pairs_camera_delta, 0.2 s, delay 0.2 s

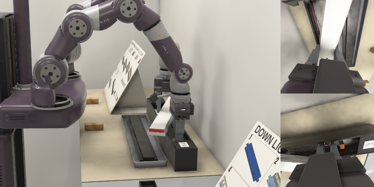R 128 144 1519, -3 97 25, 13 25 -96, 21. L 99 59 1658, -2 97 26, -98 -7 20, 49. Base. Camera 1430, 1 -97 -25

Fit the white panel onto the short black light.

R: position x=+1 y=-32 z=-10 | L: position x=+0 y=-1 z=+0 grip=-10 | base forward=+0 left=+0 turn_left=+0.0
